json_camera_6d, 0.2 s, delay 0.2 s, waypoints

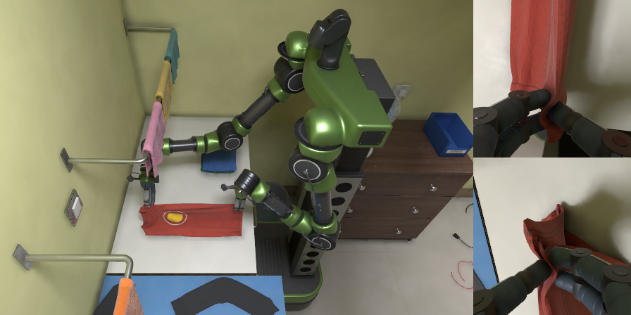R -368 196 1388, -4 94 35, -4 -35 94, 0, tips 0 -9 144, 12 6 146, -12 7 146. L 5 204 1402, -14 73 67, -2 -68 74, 0, tips 0 5 146, 12 -9 146, -12 -8 146. Base. Camera 2075, 5 -68 -73
{"right": {"position": [-0.368, 0.196, 1.388], "rotation": [-0.999, -0.020, -0.047, -0.037, -0.348, 0.937], "gripper": 0.000, "thumb": [0.000, -0.009, 0.144], "index": [0.012, 0.006, 0.146], "middle": [-0.012, 0.007, 0.146]}, "left": {"position": [0.005, 0.204, 1.402], "rotation": [-0.990, -0.094, -0.109, -0.017, -0.677, 0.735], "gripper": 0.000, "thumb": [0.000, 0.005, 0.146], "index": [0.012, -0.009, 0.146], "middle": [-0.012, -0.008, 0.146]}, "base": [0.000, 0.000, 0.000]}

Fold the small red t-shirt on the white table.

{"right": {"position": [-0.367, 0.202, 1.371], "rotation": [-0.999, -0.022, -0.048, -0.040, -0.277, 0.960], "gripper": 0.000, "thumb": [0.000, 0.021, 0.124], "index": [0.012, -0.018, 0.133], "middle": [-0.012, -0.018, 0.133]}, "left": {"position": [0.005, 0.210, 1.385], "rotation": [-0.986, -0.111, -0.124, -0.019, -0.667, 0.745], "gripper": 0.000, "thumb": [0.000, -0.028, 0.122], "index": [0.012, 0.016, 0.132], "middle": [-0.012, 0.018, 0.132]}, "base": [0.000, 0.000, 0.000]}
